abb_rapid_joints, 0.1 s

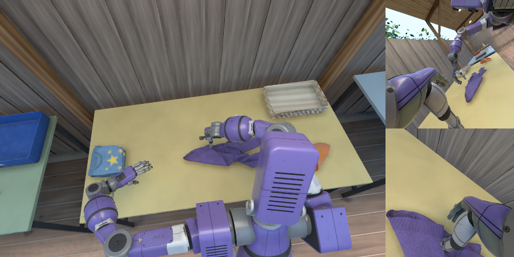R joints 144 -10 -133 76 107 -44 73, 540 126 872, -27 2 -96, 96 11 -27, 50, tips 15 14 124, 21 79 126, 4 79 125, -12 80 122. L joints 81 102 -75 74 -2 83 71, 364 482 965, 29 -50 -81, -41 70 -58, 96, tips 15 12 123, 21 -106 124, 4 -106 125, -13 -107 122. Torso joints 366. Base. Camera 37 216 1943, 49 0 -87, -11 -99 -6
T_ROB_R: MoveAbsJ [144.5,-9.9,-132.8,76.0,107.2,-44.4,73.4], vmax, fine, tool0;
T_ROB_R: g_MoveTo 49.9;
T_ROB_R: Set_thumb [15.1,14.4,124.2];
T_ROB_R: Set_index [20.9,79.3,125.7];
T_ROB_R: Set_middle [4.2,79.3,125.2];
T_ROB_R: Set_ring [-12.2,79.7,121.8];
T_ROB_L: MoveAbsJ [81.4,101.9,-75.0,74.3,-1.6,82.9,70.7], vmax, fine, tool0;
T_ROB_L: g_MoveTo 96.0;
T_ROB_L: Set_thumb [15.1,12.0,123.1];
T_ROB_L: Set_index [21.1,-105.7,124.2];
T_ROB_L: Set_middle [4.0,-106.3,125.3];
T_ROB_L: Set_ring [-12.5,-106.9,121.6];
Set_torso [366.3];
Set_base [0.0,0.0,0.0];

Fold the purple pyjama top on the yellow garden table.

T_ROB_R: MoveAbsJ [138.4,-11.9,-129.2,66.3,108.8,-54.3,71.2], vmax, fine, tool0;
T_ROB_R: g_MoveTo 50.3;
T_ROB_R: Set_thumb [15.2,13.8,124.2];
T_ROB_R: Set_index [20.9,79.4,125.7];
T_ROB_R: Set_middle [4.1,79.4,125.2];
T_ROB_R: Set_ring [-12.2,79.5,121.8];
T_ROB_L: MoveAbsJ [81.4,101.9,-75.1,74.3,-1.6,83.0,70.6], vmax, fine, tool0;
Set_torso [367.1];
Set_base [-0.2,0.1,0.0];
